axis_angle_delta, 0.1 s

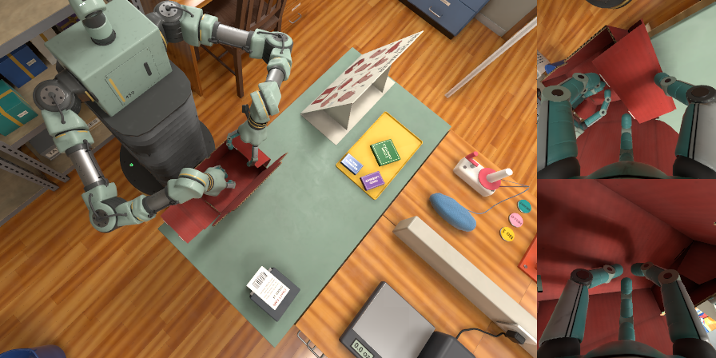R 514 -8 882, 6 47 -88, 9 88 47, 15, tips 0 -15 145, 14 8 147, -14 8 146. L 503 103 955, 1 -30 -95, 0 95 -30, 85, tips 0 52 146, 43 -25 147, -43 -25 146. Base. Camera 762 -199 1919, -13 28 -95, 73 68 10

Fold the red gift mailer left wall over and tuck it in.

right position: 0.0 -0.1 -0.8; rotation: -0.33 0.94 -0.12 0.5; gripper: 2.8; thumb: 0.0 -1.9 0.6; index: 0.0 0.0 0.0; middle: 0.0 0.0 0.0
left position: 0.1 1.3 -1.3; rotation: -0.99 0.13 0.00 1.8; gripper: 8.5; thumb: 0.0 -0.2 0.0; index: 0.0 0.0 0.0; middle: -0.1 -0.1 0.0
base: 0.0 0.0 0.0
